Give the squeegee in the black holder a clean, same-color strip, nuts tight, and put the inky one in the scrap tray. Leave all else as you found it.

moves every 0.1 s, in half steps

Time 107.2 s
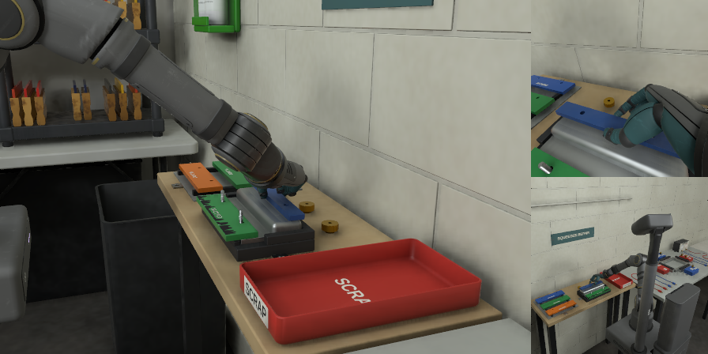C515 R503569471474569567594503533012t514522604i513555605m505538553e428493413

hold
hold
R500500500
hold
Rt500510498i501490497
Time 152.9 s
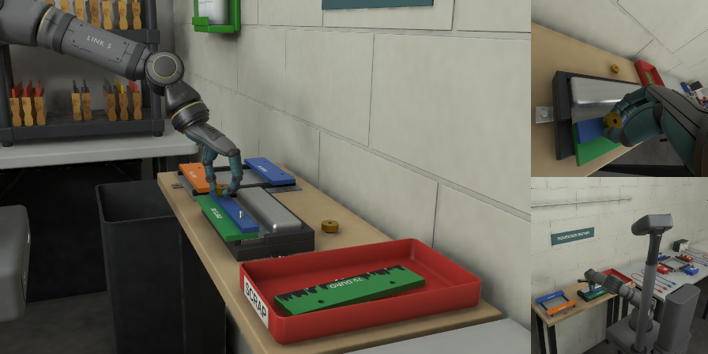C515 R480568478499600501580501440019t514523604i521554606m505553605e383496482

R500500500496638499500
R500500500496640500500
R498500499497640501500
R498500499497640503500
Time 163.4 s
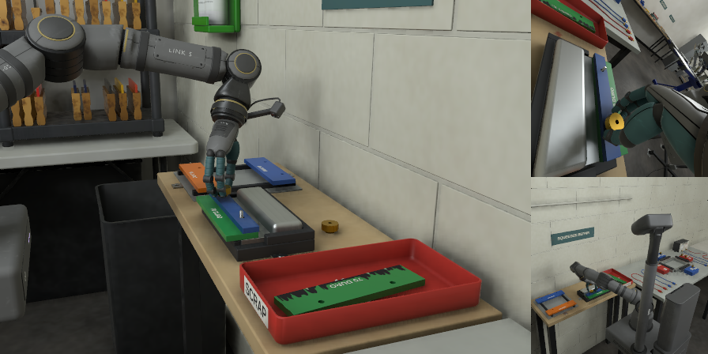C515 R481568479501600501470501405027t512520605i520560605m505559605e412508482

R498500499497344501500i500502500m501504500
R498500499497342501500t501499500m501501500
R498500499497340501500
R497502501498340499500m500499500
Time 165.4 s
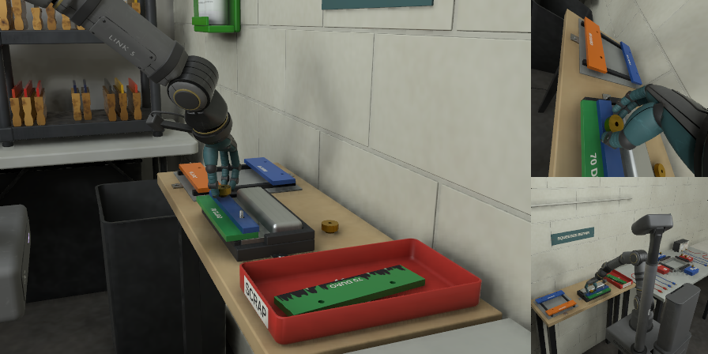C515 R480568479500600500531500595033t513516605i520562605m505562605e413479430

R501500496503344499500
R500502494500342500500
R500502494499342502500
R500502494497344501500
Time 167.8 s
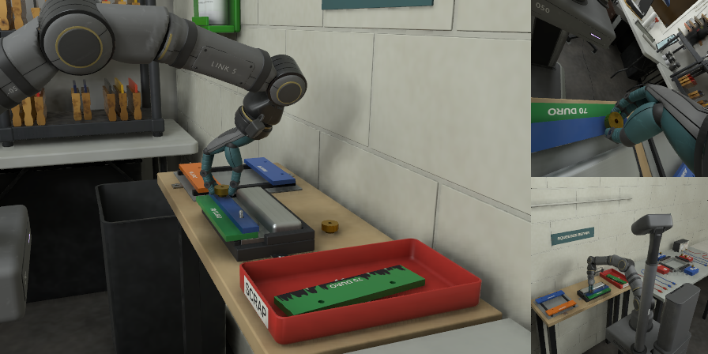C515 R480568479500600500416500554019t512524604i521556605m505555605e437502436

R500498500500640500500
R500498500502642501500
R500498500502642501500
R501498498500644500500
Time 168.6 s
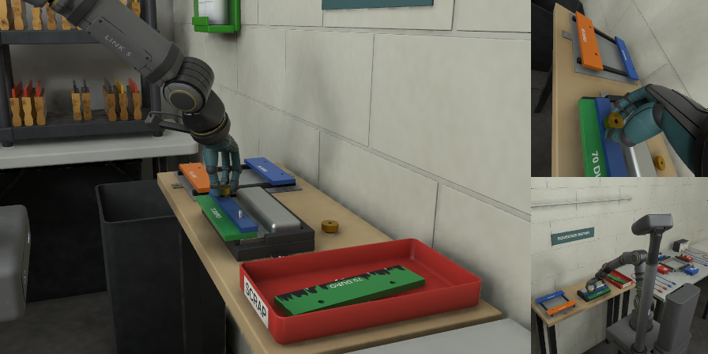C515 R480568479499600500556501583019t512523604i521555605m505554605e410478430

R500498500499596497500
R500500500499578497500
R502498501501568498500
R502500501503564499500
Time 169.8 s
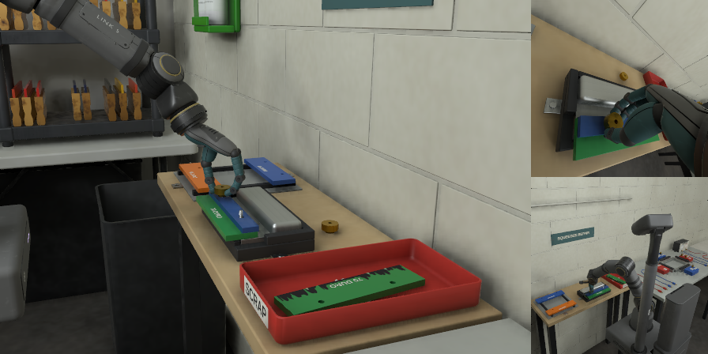C515 R480568479499600500589501455019t512523605i521555605m504554605e393479461

R504498500498644499500
R504500500498644499500
R503500499500644500500
R502502501499642502500
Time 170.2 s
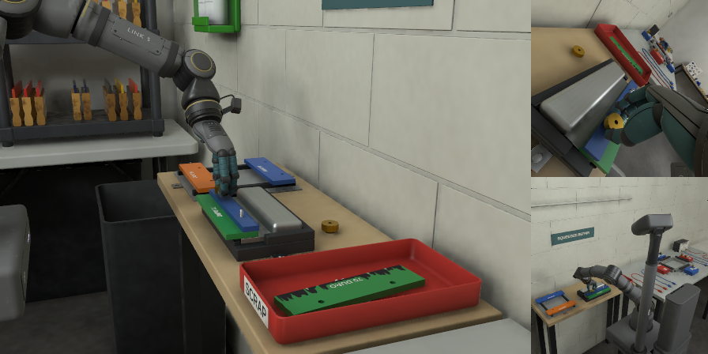C515 R481568479501600500529500404019t511523605i521554605m504554605e399492476

R502502501501642503500
R500504500501642503500
R501504498501644503500t507523491i498490497m501491496
R501504498500630504500
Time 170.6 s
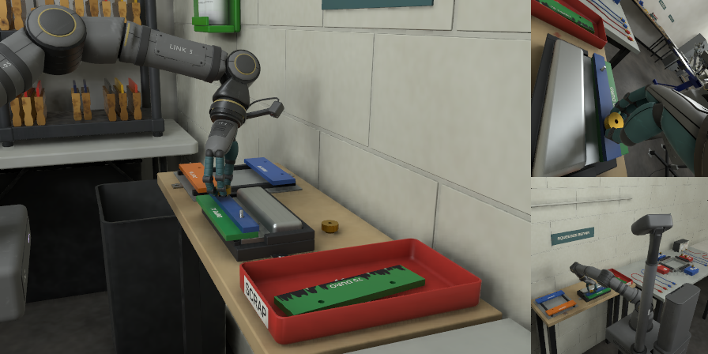C515 R480568479502600499452500412019t511524604i521556605m505555605e415506478

R501502498500590504500
hold
Rt506521493
hold
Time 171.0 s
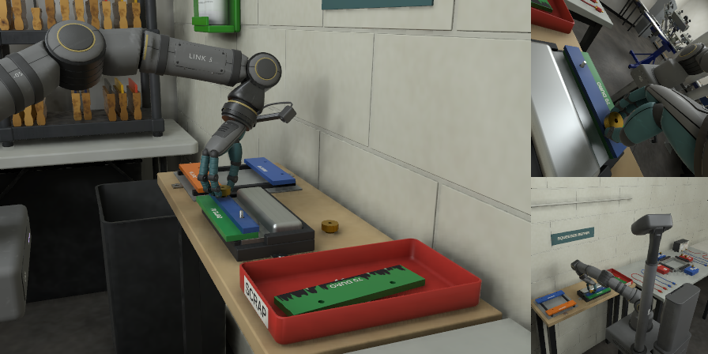C515 R480568479500600498429499430019t512524604i521556605m506555605e423512475

hold
R501498496504496501500t504519493m499491496
R501500496504486501500t502509498i499495499m500496499
R501500496504464501500t500499500i500501500m501500500
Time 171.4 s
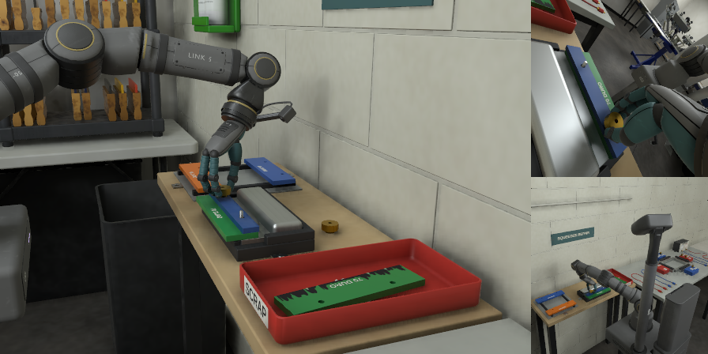C515 R480568479501600499432500427020t512524605i521556606m505556605e423511475

R501500496501440503500i500501500m501501500
R503500499501406503500t500499500i500502500m500502500
R503500499499376502500t500499500i500502500m500502500
R503500499499354502500t500497500i500504500m500503500
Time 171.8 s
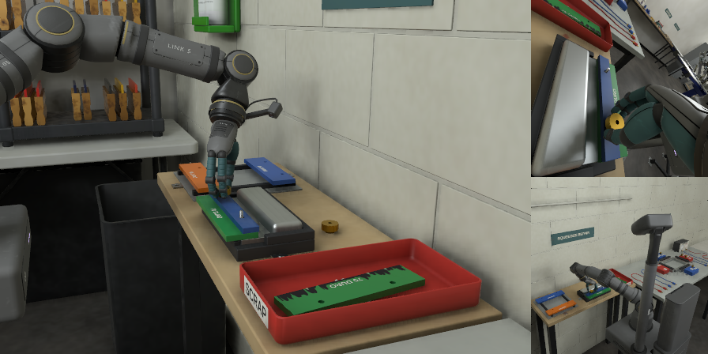C515 R481568479500600500468500405025t512522605i521558606m505559606e414505479

R500500500499344502500t501494499i500505499m500505499
R497500501499342502500t501495500i500503500
R496500500499340502500m500502500
R495502502500340500500i499500500
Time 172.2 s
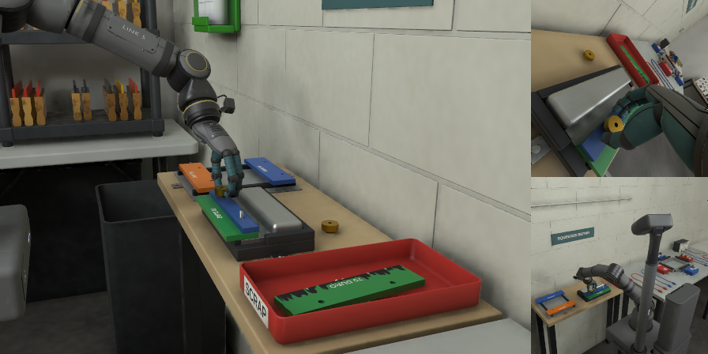C515 R481568478500600500552500415034t513516604i521563606m506563605e398489474

R495504502500342500500
R497504503500354500500
R497504503500368500500
R497500503503384499500
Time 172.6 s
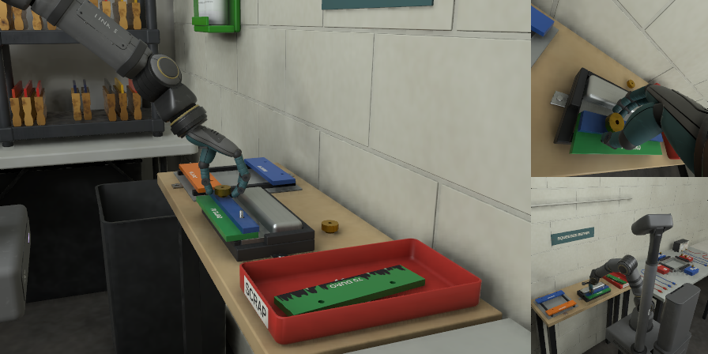C515 R480569479499600499600501490034t513516605i520562605m506562606e394478457

R499498502503404499500
R503494499501422496500
R503494497501432498500e528492436
R503494497501438498500
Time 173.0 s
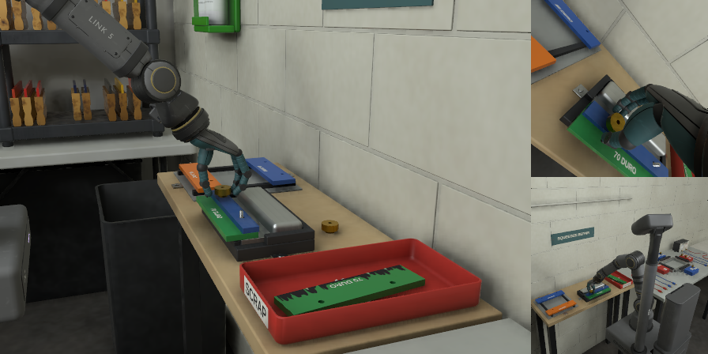C515 R480569479499600500594501535034t513516605i520562605m506562606e399474444

R503496499501436498500
R503496499501428498500
R503496499501420498500e541512447
R504494501503414499500
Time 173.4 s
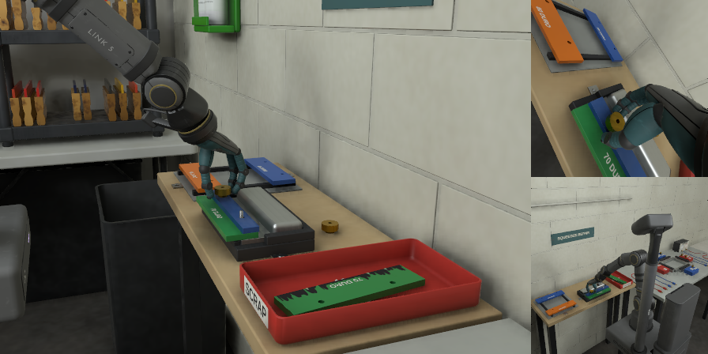C515 R480569479500600499577501564034t513516605i520562605m506562606e404475435

R503496503503398499500
R504498501502376501500
R503498499502358501500
R501500496502346501500
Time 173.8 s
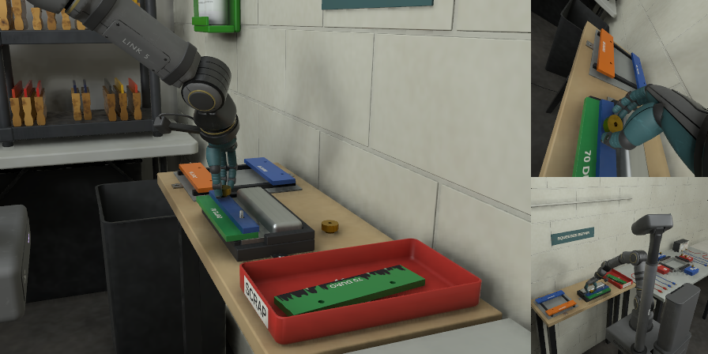C515 R480568479500600499523501597034t513516605i520562605m506562606e415480429

R500500496502344501500
R500502494502342501500
R500502494500344500500
R500500494500344500500
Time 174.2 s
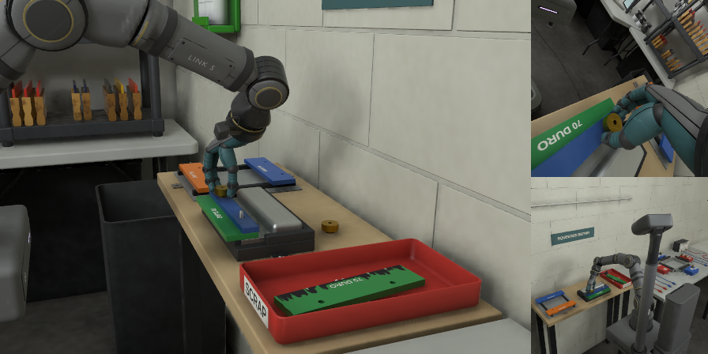C515 R480568479501600501430500572034t513516605i520562605m506562606e432494429

R501500496497344501500
R501500498497344501500
R501500498497374501500
R498498499497422501500
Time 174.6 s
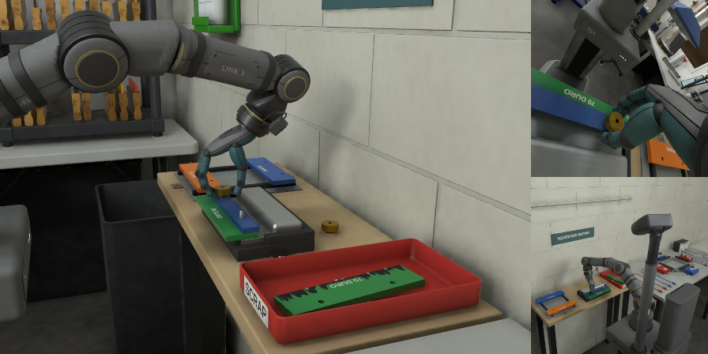C515 R481568479500600501400500500034t513516605i520562605m506562606e440509442

hold
hold
R500498500
hold
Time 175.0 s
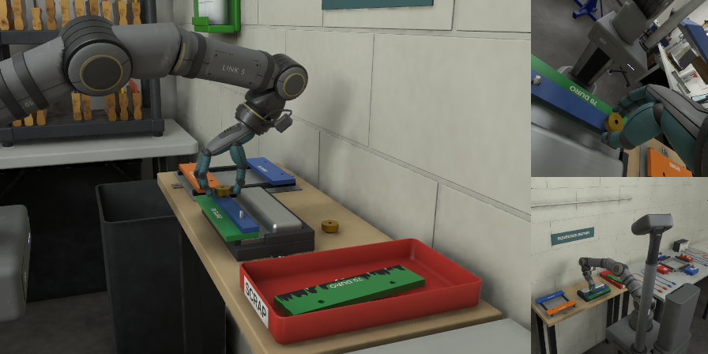C515 R480568479500600500400500491034t513516605i520562605m506562606e440510445

hold
R500500500500502500500t500504500i500497500m500496500
Rt500510500i500492500m500490500
R501500498500506500500t500512500i500489500m500488500
R501498498500510500500t500504499i500498500m500498499
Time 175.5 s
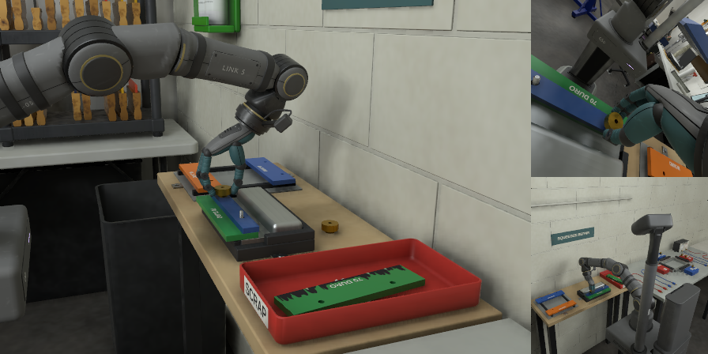C515 R480568479500600500400500492022t513521605i520556606m506556606e440510445

R501498498500520500500t501510497i500498499m499497498
R501500498500530500500t502518494i499494498m499494496
R499498497500548500500t503521493i499491497m499491496
R498498499500568500500
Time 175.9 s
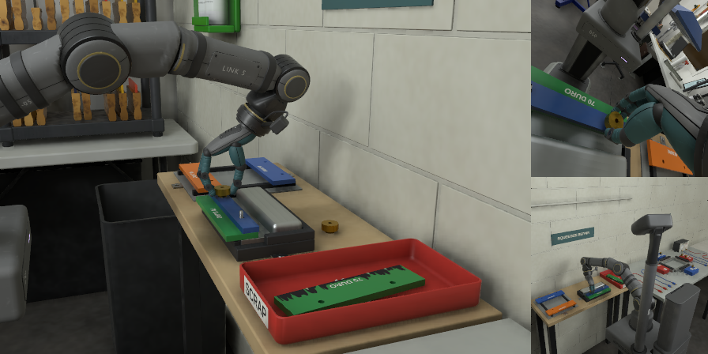C515 R481568479500600500400500503020t512523604i520557605m505556605e440509442

R498498499502596501500t503521493i498489497m500489496
R498498499502618501500
R498496499502634501500
R500498500500640500500e430408448
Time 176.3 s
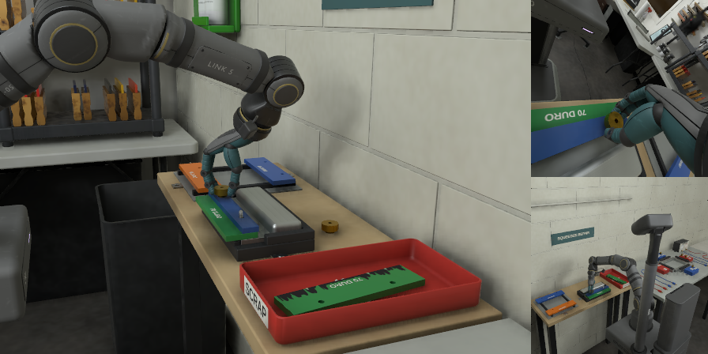C515 R480568479500600500421500562019t512523604i520556605m505555605e436499432

R500498500500642500500
R500498500500642500500
R501498498502642501500
R500498500500642500500m500492497
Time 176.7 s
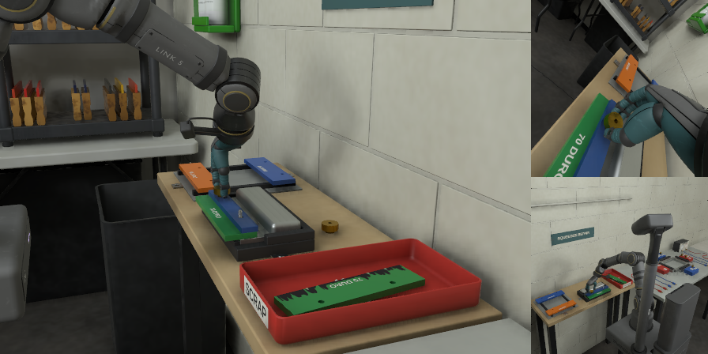C515 R480568479500600500489500599019t513523604i519555605m505554605e422485427

R500498500500642500500
R500498500500640500500
R500498500501618498500
R500498500501596498500
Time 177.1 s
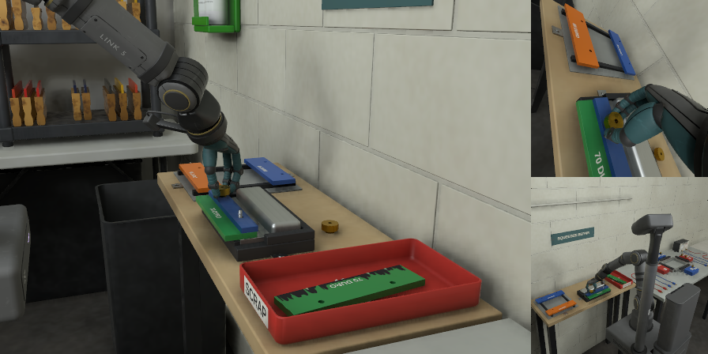C515 R480568479499600500562501578019t512523604i519556605m506554605e408476432

R502500501501576498500
R502498501501568498500
R502498501501566498500
R501498503500564500500e465500559
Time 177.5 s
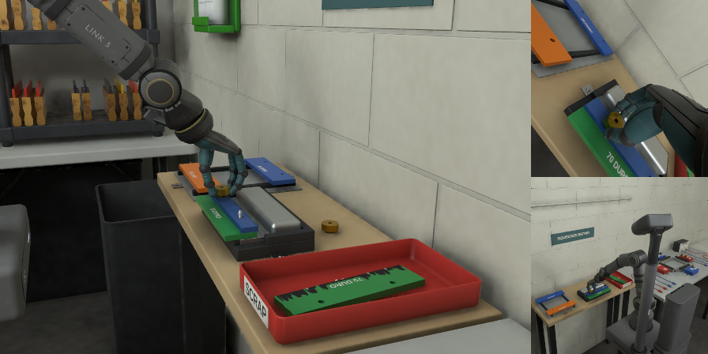C515 R480568479500600499588500547019t512523604i520556605m506555605e401474439

R503498503500564500500
R504498501501562498500e473506556
R504498501501568498500
R504498500501590498500
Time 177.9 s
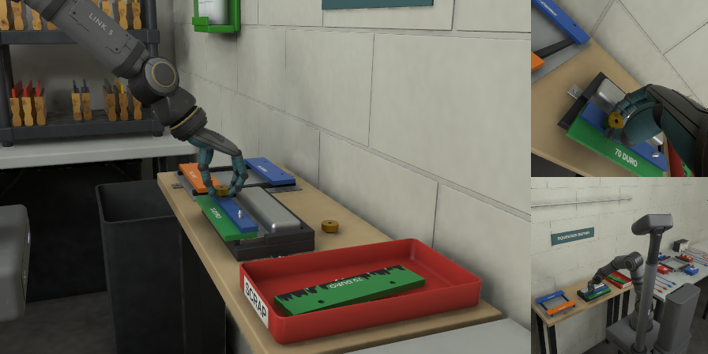C515 R480568479499600500598501518019t512523604i519556605m506555605e396475448

R506498500498616499500
R506498500496634499500
R506498500497642497500
R504498500499644497500
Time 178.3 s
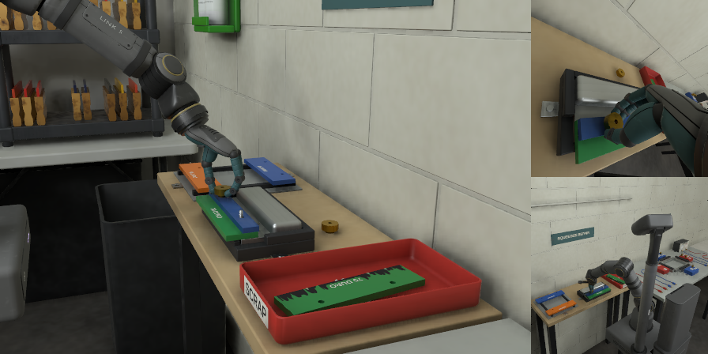C515 R480568479500600500585500448020t511522605i519555605m506554605e394482465

R504498500499644497500t505523492
R503500499500644500500
R502502501499642502500
R502504501501642503500
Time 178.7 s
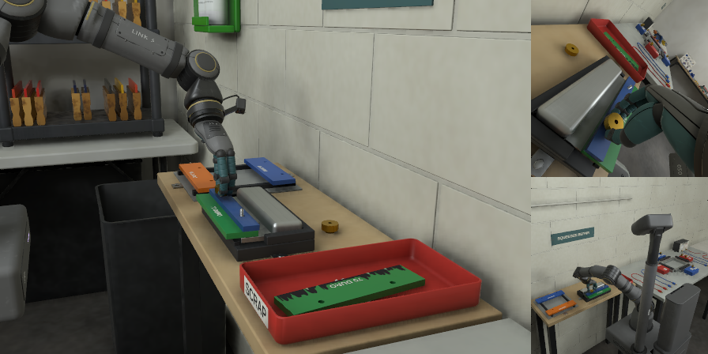C515 R481568479501600500531499405020t510522604i519555605m505554605e403495477

R500504500501642503500
R501504498501644503500
R501504498503634503500t507522492
R501502498502594505500
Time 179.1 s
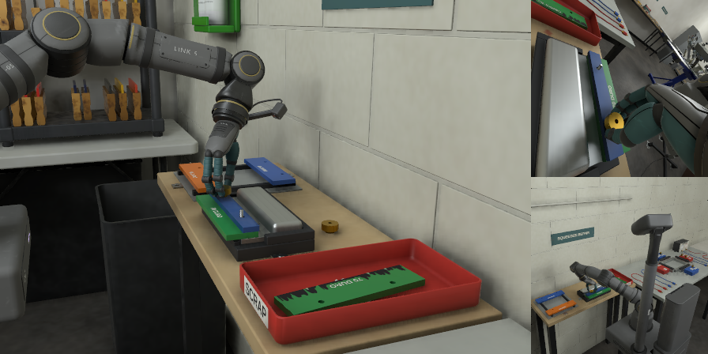C515 R480568479502600499446500416020t511523604i519556605m506555605e419508477

hold
R501498496503520503500
R501498496
hold
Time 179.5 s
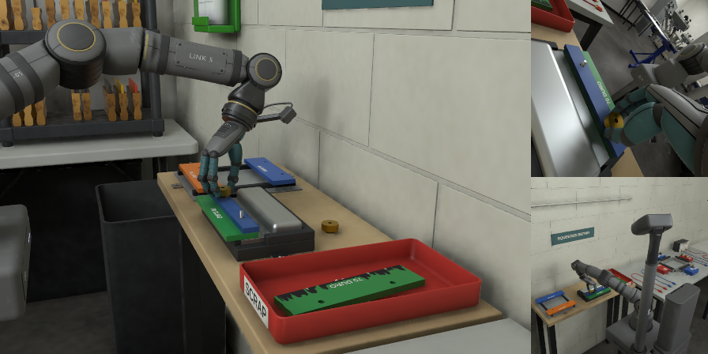C515 R480568479500600499429500429020t513524604i519556605m506555605e424511475

R501500498500500500500
hold
hold
hold
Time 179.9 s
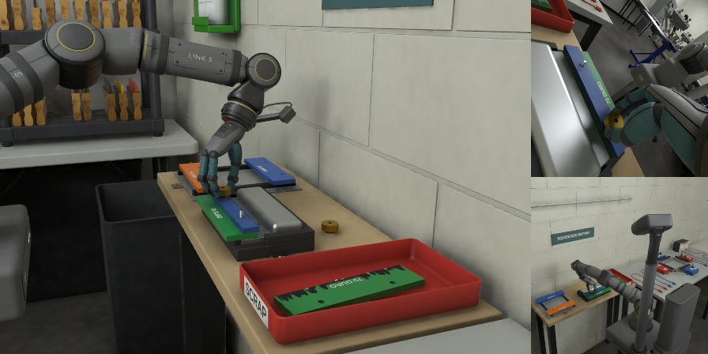C515 R480568479501600498429500430020t513524604i519556605m506555605e423511475

hold
R501498496503494503500t503512497i499494498m500494498
R501498496503486503500t500501500i500499500m500499500
R501498496503466503500t500499500i500501500m500501500
R501500496503442503500t500499500i500501500m500502500
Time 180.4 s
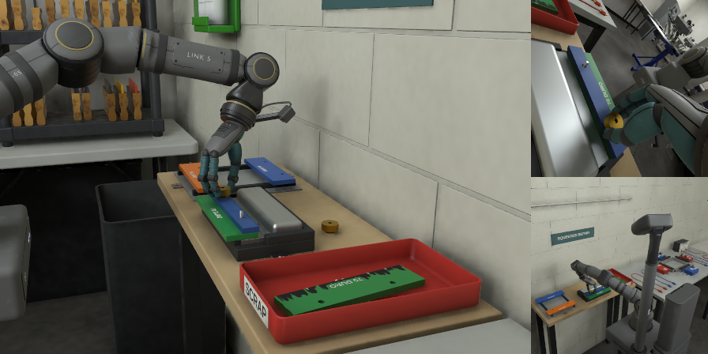C515 R480568479501600499434500425022t513522605i519557606m505556606e422511476

R503500497501406503500t500499500i500502500m500502500
R501500498501376503500t500498500i500503500m500502500
R500500500500354500500t500494500i500505500m500505499
R497500501499344502500t500495500i500503500
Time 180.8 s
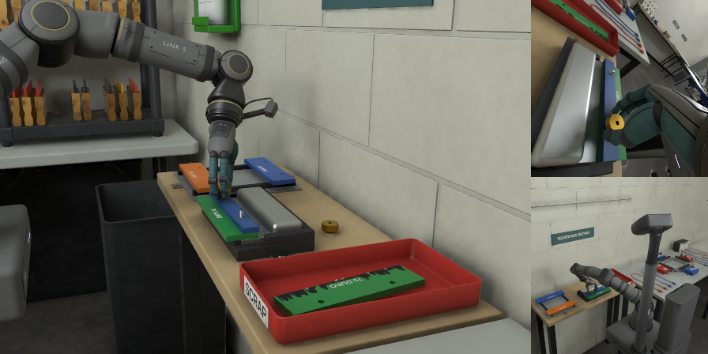C515 R481568479501600500488500401028t513520605i520561606m505560606e410501478

R497500501497342501500m500503500
R497502501497340501500
R497502501499340502500
R495502502500344500500
